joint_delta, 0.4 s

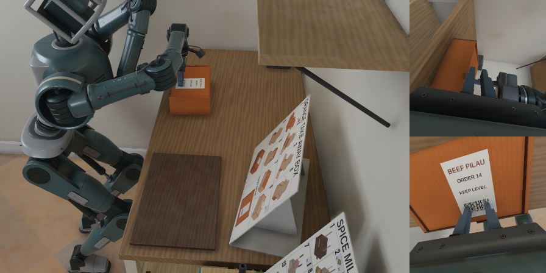R joints 103 -7 -92 77 -77 90 -92, 403 124 93, 0 0 -100, -8 -100 0, 30. L joints 131 -18 -126 133 -84 109 82, 328 146 115, 67 72 -19, 23 4 97, 13. Torso joints 256. Base. Camera 423 -1293 968, 4 77 -63, 100 -5 1

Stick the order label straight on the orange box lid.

R541565537531536551477546 L592562550513536463365545 B500500500
